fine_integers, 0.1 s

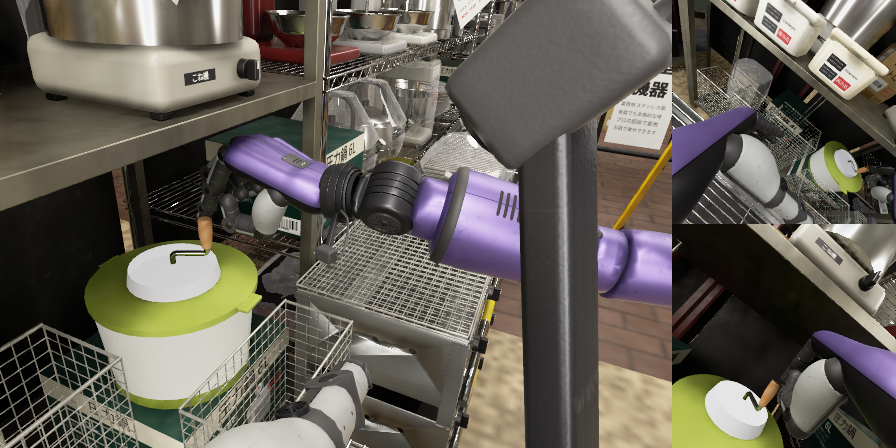R 1049 -367 598, 72 -1 -69, 69 -2 72, 0, tips 37 77 141, 30 84 218, 11 76 130, -18 70 116, -39 68 105. L 702 75 701, 40 -78 -48, -73 -58 35, 168, tips 26 18 216, 37 -182 218, 7 -183 219, -22 -184 213, -49 -181 180. Camera 553 232 964, 35 -83 -44, -91 -41 5
104886,-36689,59786,17615,17257,7395,0,3707,7731,14054,3004,8392,21793,1059,7596,12989,-1766,7013,11553,-3874,6766,10455,70237,7489,70089,20947,-7576,9631,16800,2627,1848,21621,3687,-18234,21832,695,-18292,21926,-2194,-18399,21274,-4912,-18075,18002

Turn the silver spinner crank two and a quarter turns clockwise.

103648,-35314,59634,17633,17305,7333,0,3777,7767,14098,3025,8145,21713,1057,7598,12981,-1769,7015,11543,-3870,6732,10530,70231,7506,70094,20948,-7573,9650,16800,2626,1848,21620,3688,-18234,21832,695,-18292,21926,-2195,-18399,21274,-4913,-18074,18003
